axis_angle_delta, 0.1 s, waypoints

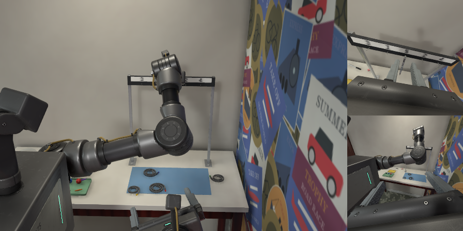R 412 -70 407, -23 97 -11, 93 25 26, 110. L 413 673 431, 0 88 -47, 100 0 0, 30. Camera 442 -674 882, -1 91 -41, 100 2 1

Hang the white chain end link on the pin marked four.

right position: 0.0 0.0 0.0
left position: 0.0 0.7 -0.4; rotation: 0.43 -0.24 0.87 0.3; gripper: 2.4
